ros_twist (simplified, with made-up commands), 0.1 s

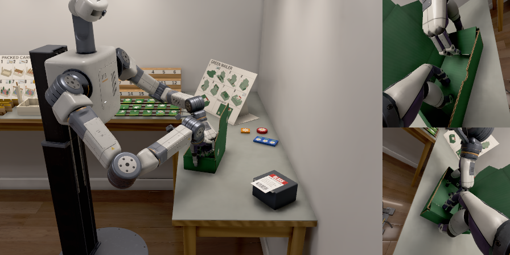R 478 34 845, 1 0 -100, 12 99 0, 38, tips 15 20 124, 24 73 126, 6 73 126, -10 40 67, -21 39 60. L 489 166 818, 1 6 -100, -71 70 3, 30, tips 15 -24 124, 24 -68 125, 6 -70 125, -10 -40 66, -22 -39 60. Base. Camera 736 -1294 1594, -19 89 -40, 98 21 0

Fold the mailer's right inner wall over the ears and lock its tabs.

right_twist: {linear: {x: 0.000, y: -0.008, z: 0.001}, angular: {x: 0.00, y: 0.00, z: 0.00}}
right_gripper: {position: 0.036}
right_thumb: {thumb_x: -0.007, thumb_y: 0.026, thumb_z: -0.001}
right_index: {index_x: -0.001, index_y: -0.036, index_z: 0.000}
right_middle: {middle_x: 0.000, middle_y: 0.000, middle_z: 0.000}
right_ring: {ring_x: 0.000, ring_y: 0.000, ring_z: 0.000}
right_little: {little_x: 0.000, little_y: 0.000, little_z: 0.000}
left_twist: {linear: {x: 0.000, y: 0.000, z: 0.000}, angular: {x: 0.00, y: 0.00, z: 0.00}}
left_gripper: {position: 0.042}
left_thumb: {thumb_x: 0.000, thumb_y: 0.000, thumb_z: 0.000}
left_index: {index_x: 0.000, index_y: 0.000, index_z: 0.000}
left_middle: {middle_x: 0.000, middle_y: 0.000, middle_z: 0.000}
left_ring: {ring_x: 0.000, ring_y: 0.000, ring_z: 0.000}
left_little: {little_x: 0.000, little_y: 0.000, little_z: 0.000}
cmd_vel: {linear: {x: 0.000, y: 0.000}, angular: {z: 0.00}}
